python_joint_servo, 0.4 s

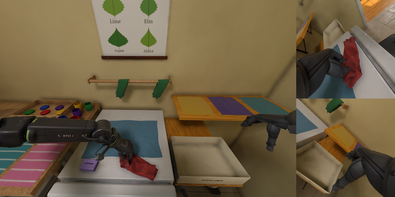R joints 34 126 -29 131 103 -44 27, 375 -386 370, 0 0 -100, 100 0 0, 81, tips 13 -10 103, 18 89 104, 3 90 105, -11 90 102, -24 88 86. L joints 103 49 -121 122 -86 41 163, 400 112 167, -2 17 -99, -12 98 17, 0, tips 15 -40 101, 18 -53 106, 2 -49 104, -10 -44 102, -23 -47 92. Torso joints 715. Base. Head 0 32. Camera 142 -1 668, 85 0 -53, 0 -100 0
right.servo_j([0.600, 2.205, -0.508, 2.288, 1.805, -0.776, 0.463])
right.gripper.move(0.081)
right.move_thumb(0.013, -0.010, 0.103)
right.move_index(0.018, 0.089, 0.104)
right.move_middle(0.003, 0.090, 0.105)
right.move_ring(-0.011, 0.090, 0.102)
right.move_little(-0.024, 0.088, 0.086)
left.servo_j([1.797, 0.852, -2.108, 2.123, -1.494, 0.717, 2.848])
left.gripper.move(0.000)
left.move_thumb(0.015, -0.040, 0.101)
left.move_index(0.018, -0.053, 0.106)
left.move_middle(0.002, -0.049, 0.104)
left.move_ring(-0.010, -0.044, 0.102)
left.move_little(-0.023, -0.047, 0.092)
torso.move(0.715)
base.move(0.000, 0.000, 0.000)
head.move(0.001, 0.551)

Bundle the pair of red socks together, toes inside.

right.servo_j([0.602, 2.206, -0.509, 2.290, 1.806, -0.775, 0.463])
left.servo_j([1.757, 0.704, -2.110, 2.043, -1.531, 0.738, 2.903])
left.move_thumb(0.018, -0.068, 0.082)
left.move_index(0.016, -0.028, 0.095)
left.move_middle(0.004, -0.039, 0.100)
left.move_ring(-0.010, -0.045, 0.102)
left.move_little(-0.023, -0.046, 0.092)
